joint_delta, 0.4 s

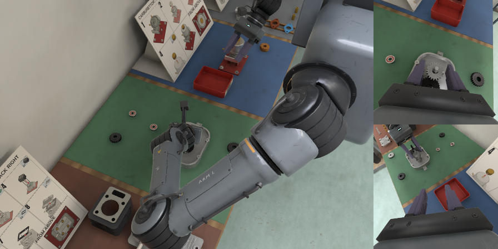R joints 25 95 -67 127 -19 11 -132, 331 -290 183, 29 64 -71, 91 -41 0, 45. L joints 44 42 -89 107 -25 -14 -134, 362 0 68, 13 -69 -71, -98 -19 0, 52. Torso joints 538. Base. Camera 69 711 1068, 25 -57 -78, -91 -42 1

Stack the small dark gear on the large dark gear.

R494489496521506469502516 L504532505527495505504506 B500500500
